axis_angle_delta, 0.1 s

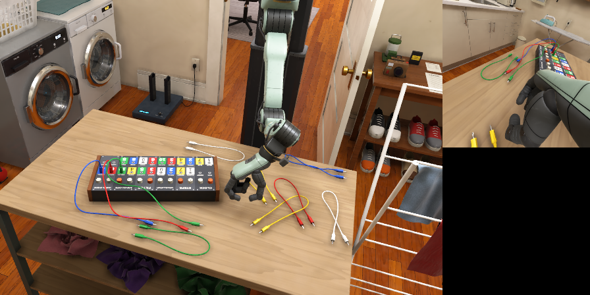R 738 73 75, 28 13 -95, 24 -97 -7, 12, tips 22 34 129, 23 79 130, 8 52 89, -14 48 80. Base. Camera 1662 220 993, -77 -20 -60, -30 95 6

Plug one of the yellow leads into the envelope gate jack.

position: 0.3 3.8 -0.4; rotation: -0.23 -0.20 -0.95 11.6; gripper: 1.3; thumb: 0.1 0.0 -0.1; index: 0.0 0.0 0.0; middle: 0.0 0.0 0.0; ring: 0.0 0.0 0.0
